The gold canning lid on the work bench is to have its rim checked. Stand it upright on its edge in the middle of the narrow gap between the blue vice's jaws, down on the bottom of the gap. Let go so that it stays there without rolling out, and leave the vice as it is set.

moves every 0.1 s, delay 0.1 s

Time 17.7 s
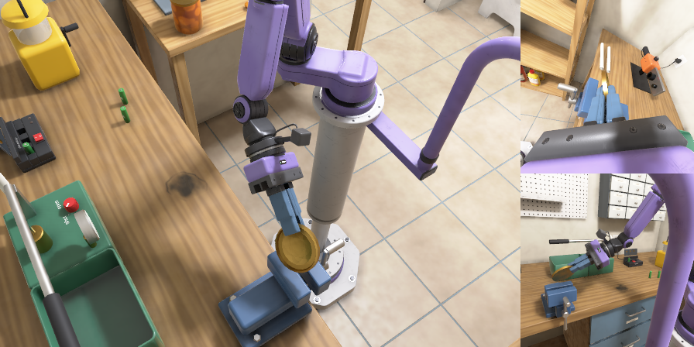C556 R512680341533546417441442444007e507599424

R501497492519509486500
R500498492518509486500
R500499494517509487500
R501500495516508489500
R500501496513506491500
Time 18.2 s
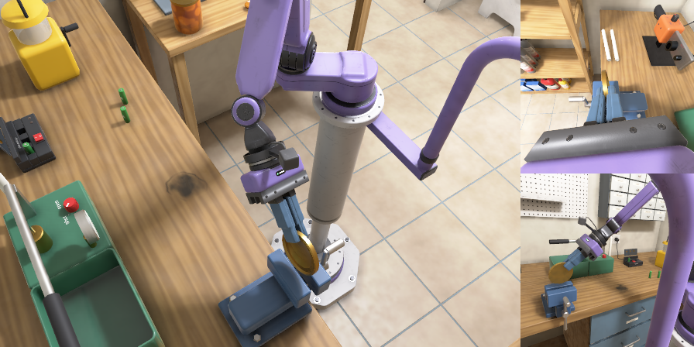C556 R512678336535565433420484443007e509597424

R500502497509505493500
R500501498506504495500
R501501499504502497500
hold
R500500500
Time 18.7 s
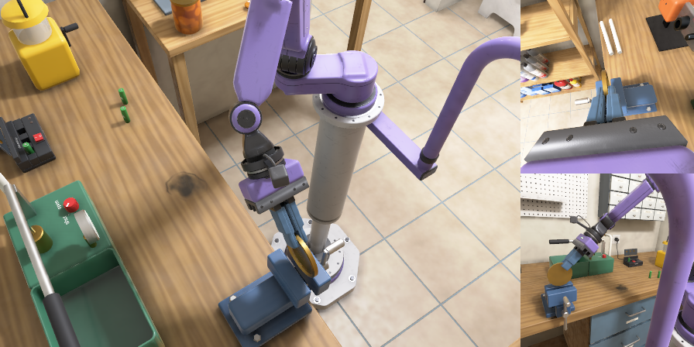C556 R512679335537571440415500447007e508597420

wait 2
R500501500
R500503500
R500507500501500500500
R500511500
R500515500
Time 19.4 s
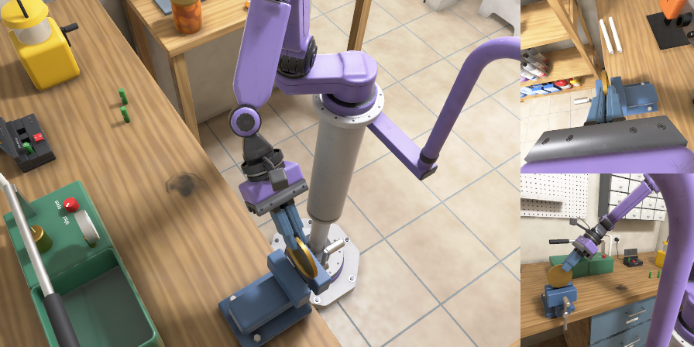C556 R512681335537571440415500447007e508598419

R500517500
R499517500
R500516500
R500513500
R500511500
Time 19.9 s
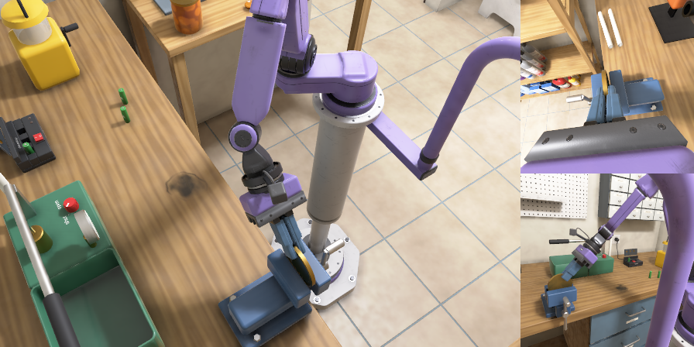C556 R512690335537571440415500447007e506600413

R500508500
R500505500
R500503500
R500502500
hold
